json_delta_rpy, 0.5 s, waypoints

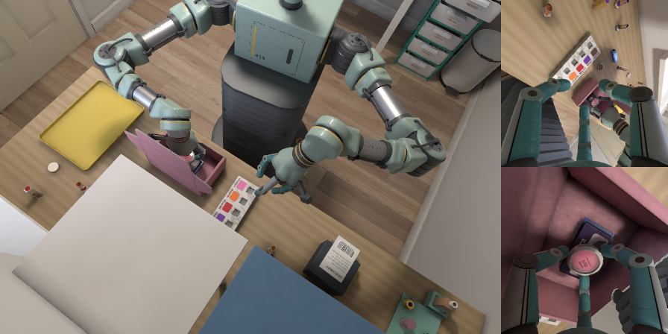R 460 -145 44, 0 0 -100, -98 17 0, 56, tips 0 -35 146, 32 18 147, -32 18 146. L 512 142 232, 34 -37 -87, 87 -22 43, 50, tips 0 33 147, 28 -17 147, -28 -16 147. Base. Camera 807 165 1035, -37 -9 -92, -40 91 7

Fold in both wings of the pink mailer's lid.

{"right": {"position": {"x": 0.1, "y": -0.7, "z": 39.0}, "grip": 0.41, "thumb": {"thumb_x": 0.0, "thumb_y": -1.7, "thumb_z": 0.0}, "index": {"index_x": 0.6, "index_y": 0.4, "index_z": 0.0}, "middle": {"middle_x": 0.2, "middle_y": 0.0, "middle_z": -0.1}}, "left": {"position": {"x": 0.0, "y": -0.2, "z": -0.1}, "rotation": {"roll": 0.0, "pitch": 0.1, "yaw": 0.0}, "thumb": {"thumb_x": 0.0, "thumb_y": -0.3, "thumb_z": 0.3}, "index": {"index_x": 0.2, "index_y": -0.1, "index_z": 0.1}, "middle": {"middle_x": -0.3, "middle_y": -0.1, "middle_z": 0.1}}}
